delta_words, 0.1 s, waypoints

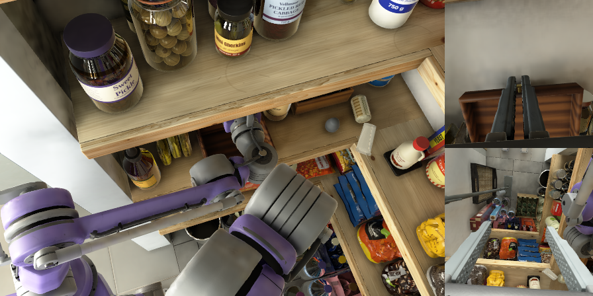R 68 595 84, 0 100 0, -30 0 95, 80. L 8 731 487, -29 11 95, 96 0 29, 8. Camera 952, 0 92 39, 100 0 0

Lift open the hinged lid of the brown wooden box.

R right 0 L near 1 tipaway 0 open 44
